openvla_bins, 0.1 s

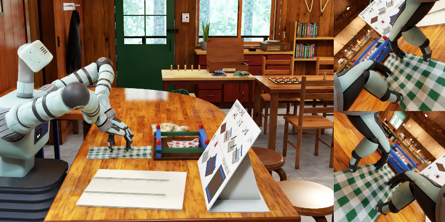R -201 159 1788, 2 94 33, 97 -10 24, 54, tips 13 6 104, 17 73 105, 4 73 105. L -202 139 1870, 2 99 16, -98 -1 20, 55, tips 13 -6 105, 18 -73 105, 4 -73 105. Base. Camera 1626, 0 -97 -24

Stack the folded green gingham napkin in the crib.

129 131 129 128 128 128 172 128 128 128 128 128 128 128 128 128 128 131 129 128 128 128 175 128 128 128 128 128 128 128 128 128 128 128 128
